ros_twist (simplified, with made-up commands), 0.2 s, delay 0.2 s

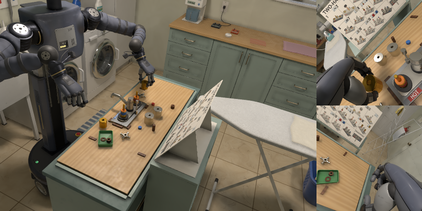R 507 -293 1124, 0 0 -100, 100 9 0, 21, tips 16 22 107, 17 71 108, 6 44 74, -10 40 66, -22 38 59. L 505 219 1006, 0 0 -100, -100 5 0, 33, tips 16 -22 124, 23 -70 125, 6 -69 125, -10 -43 56, -22 -42 51. Base. Camera 1193 -857 1774, -39 72 -58, 83 55 12

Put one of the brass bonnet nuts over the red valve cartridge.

right_twist: {linear: {x: 0.000, y: 0.000, z: 0.000}, angular: {x: 0.00, y: 0.00, z: 0.00}}
right_gripper: {position: 0.021}
right_thumb: {thumb_x: 0.000, thumb_y: 0.000, thumb_z: 0.000}
right_index: {index_x: 0.000, index_y: 0.000, index_z: 0.000}
right_middle: {middle_x: 0.000, middle_y: 0.000, middle_z: 0.000}
right_ring: {ring_x: 0.000, ring_y: 0.000, ring_z: 0.000}
right_little: {little_x: 0.000, little_y: 0.000, little_z: 0.000}
left_twist: {linear: {x: -0.011, y: -0.075, z: -0.043}, angular: {x: -0.01, y: -0.02, z: 0.32}}
left_gripper: {position: 0.019}
left_thumb: {thumb_x: 0.000, thumb_y: 0.000, thumb_z: 0.000}
left_index: {index_x: 0.000, index_y: 0.000, index_z: 0.000}
left_middle: {middle_x: 0.000, middle_y: 0.000, middle_z: 0.000}
left_ring: {ring_x: 0.000, ring_y: 0.000, ring_z: 0.000}
left_little: {little_x: 0.000, little_y: 0.000, little_z: 0.000}
cmd_vel: {linear: {x: 0.000, y: 0.000}, angular: {z: 0.00}}
